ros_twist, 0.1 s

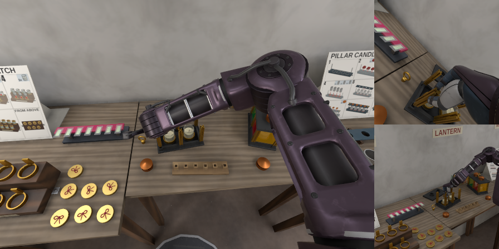R 478 136 124, 5 2 -100, 97 24 6, 3, tips 13 27 105, 14 49 107, 5 37 55, -9 35 48, -18 35 44. Base. Head 4 50. Camera 128 5 591, 64 4 -76, 7 -100 0

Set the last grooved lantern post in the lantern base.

twist: {linear: {x: -0.002, y: -0.008, z: -0.023}, angular: {x: 0.00, y: 0.00, z: 0.00}}
gripper: {position: 0.000}
thumb: {thumb_x: 0.000, thumb_y: 0.000, thumb_z: 0.000}
index: {index_x: 0.000, index_y: 0.000, index_z: 0.000}
middle: {middle_x: 0.000, middle_y: 0.000, middle_z: 0.000}
ring: {ring_x: 0.000, ring_y: 0.000, ring_z: 0.000}
little: {little_x: 0.000, little_y: 0.000, little_z: 0.000}
cmd_vel: {linear: {x: 0.000, y: 0.000}, angular: {z: 0.00}}
head: {pan: 0.00, tilt: 0.00}
